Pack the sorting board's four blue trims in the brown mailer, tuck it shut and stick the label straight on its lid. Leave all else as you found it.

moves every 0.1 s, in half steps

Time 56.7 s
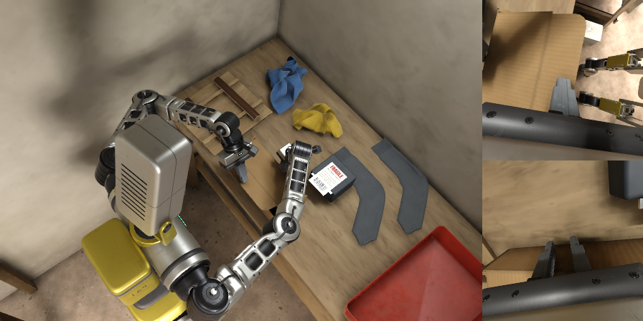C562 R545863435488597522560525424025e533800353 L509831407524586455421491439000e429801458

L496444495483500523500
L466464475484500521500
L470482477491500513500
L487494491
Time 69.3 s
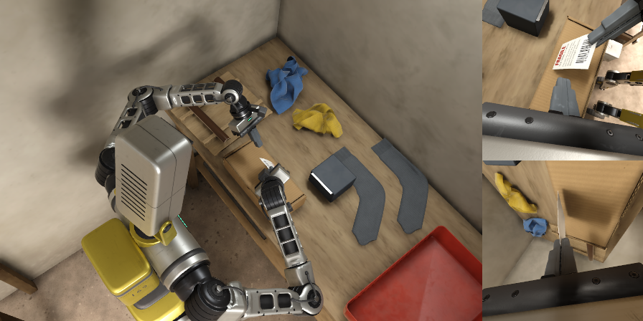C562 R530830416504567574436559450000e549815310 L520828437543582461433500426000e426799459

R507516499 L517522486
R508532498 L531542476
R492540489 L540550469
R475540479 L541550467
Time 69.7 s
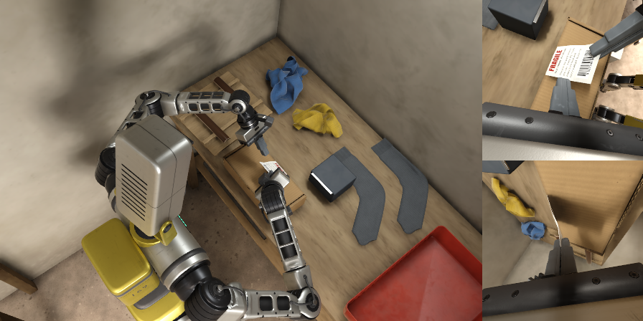C562 R529836415504567574436559450000e547818308 L527837432542582461433500426000e431802457

R468542476 L535550465
R473548478e486520476 L534548464
R483550486 L535548462
R489546492 L533548465
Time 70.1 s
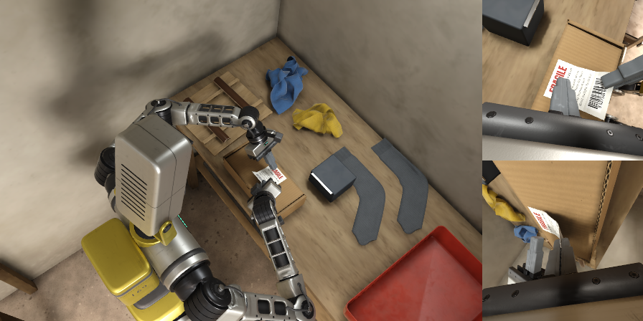C562 R524846411504567574436559450000e544823303 L535847424542582461432500426000e439807453

R495530497 L520546477
R498510499 L507538492
L500522500
hold
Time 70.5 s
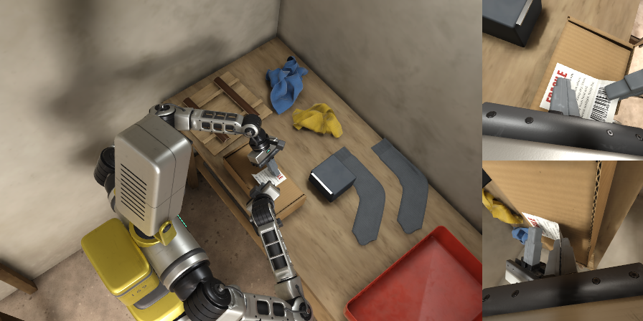C562 R524849411504567574436559451000e543824302 L537853422543581461433500426000e441810451

L497510501
hold
L497510501501500503500
hold
R500498500500500500513
R500496500
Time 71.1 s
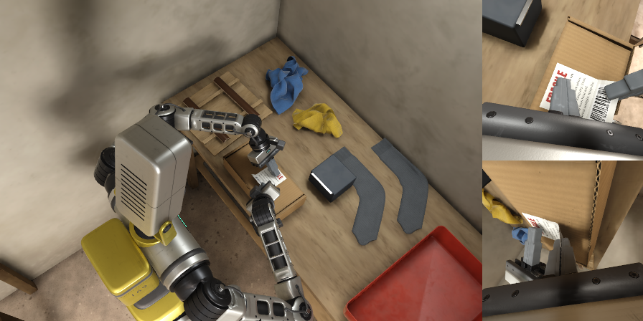C562 R524849411504567574436559450000e543824302 L537853422543581461433500426000e441810451

R498496499
hold
R499494497
R501486485
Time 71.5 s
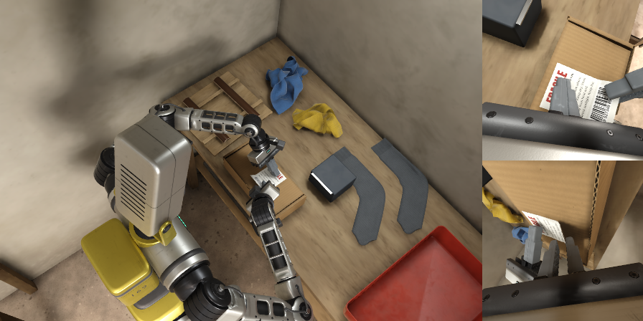C562 R524848410504567574436559451013e543824302 L536853422543581461433500426000e441810451

R502474471
R508468456
R517466448e520468447 L497508501
R537468436e521456427 L496500500
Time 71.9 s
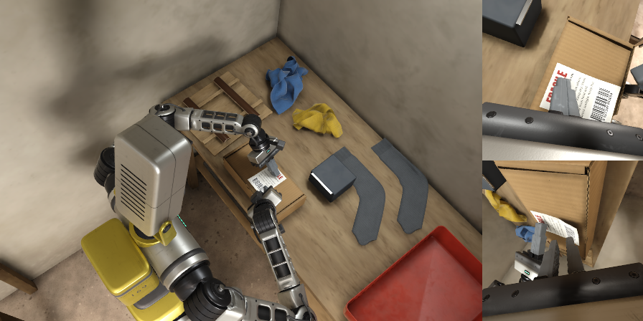C562 R526842402504567574436559451013e546820294 L536853422543581461433500426000e441810451

R551468428e517448411 L489492494
R556470423e509442405 L470492479
R551472428e503440411 L455496469
R534482455 L466510475
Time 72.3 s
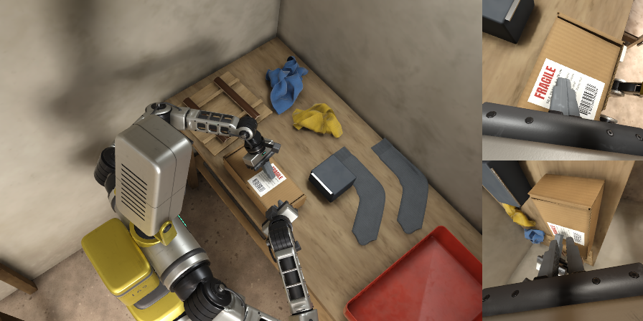C562 R537835386504567574436559450013e548808275 L531852419542582461433500426000e437810452

L485518490
L498514499
R499502502 L497508501
L496498498
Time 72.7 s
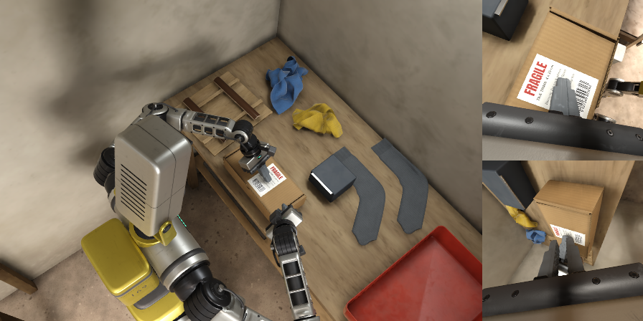C562 R538834384504567574436559450013e548806273 L529853417543581461433500426000e435811452

L489488494
L471488477
L453498465
L463514473
